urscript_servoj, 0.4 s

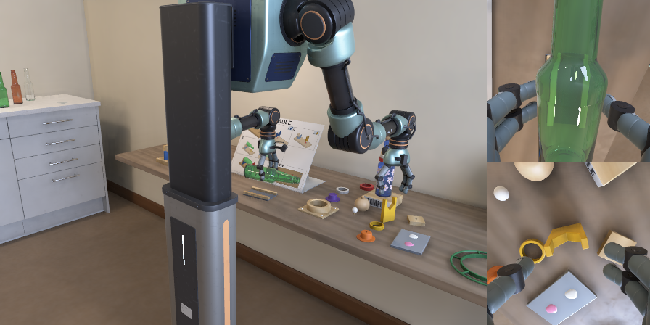R joints 21 1 72 1 -94 31, 533 -247 120, 0 0 -100, 85 -52 0, 68, tips 0 -43 146, 12 42 147, -12 42 147. L joints -2 -5 97 -5 -95 10, 408 210 96, 0 0 -100, -98 -19 0, 54, tips 0 37 145, 12 -34 147, -12 -35 147. Torso joints 845. Base. Camera -719 -754 605, 69 66 -30, 70 -72 0
servoj([0.3709, 0.0213, 1.2626, 0.0207, -1.6339, 0.5401]) # right
rq_move(118) # right
set_thumb([0.000, -0.043, 0.146]) # right
set_index([0.012, 0.042, 0.147]) # right
set_middle([-0.012, 0.042, 0.147]) # right
servoj([-0.0369, -0.0868, 1.6957, -0.0836, -1.6524, 0.1793]) # left
rq_move(145) # left
set_thumb([0.000, 0.037, 0.145]) # left
set_index([0.012, -0.034, 0.147]) # left
set_middle([-0.012, -0.035, 0.147]) # left
set_torso([0.845])
set_base([0.000, 0.000, 0.0000])

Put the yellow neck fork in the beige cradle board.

servoj([0.3919, 0.0145, 1.0356, 0.0082, -1.4235, 0.5311]) # right
set_index([0.012, 0.042, 0.146]) # right
set_middle([-0.012, 0.042, 0.146]) # right
servoj([-0.0373, -0.0872, 1.6978, -0.0844, -1.6540, 0.1791]) # left
rq_move(175) # left
set_thumb([0.000, 0.012, 0.139]) # left
set_index([0.012, -0.014, 0.142]) # left
set_middle([-0.012, -0.014, 0.142]) # left
